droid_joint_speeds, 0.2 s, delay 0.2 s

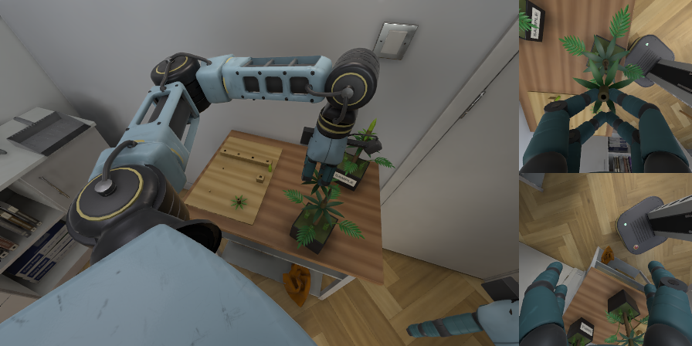R joints 96 52 -87 133 98 -93 -69, 339 -137 249, 0 0 -100, -87 50 0, 112, tips 19 -66 131, 19 66 131, -19 66 131, -19 -66 131. L joints 94 56 -80 121 -80 103 -79, 387 194 282, -3 4 -100, -83 -56 0, 7, tips 19 9 130, 19 -14 130, -19 -4 130, -19 6 130. Torso joints 689. Base. Head 49 50. Camera 104 58 635, 43 49 -76, 75 -66 0

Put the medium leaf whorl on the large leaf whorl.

[0.00, -0.01, 0.00, 0.00, 0.00, 0.00, 0.01, 0.00, 0.000, 0.000, 0.000, 0.000, 0.000, 0.000, 0.000, 0.000, 0.000, 0.000, 0.000, 0.000, -0.03, -0.25, -0.05, -0.12, -0.11, -0.02, 0.11, 1.00, 0.000, 0.000, 0.000, 0.000, 0.000, 0.000, 0.000, 0.000, 0.000, 0.000, 0.000, 0.000, 0.000, 0.000, 0.000, 0.00, 0.00, 0.00]
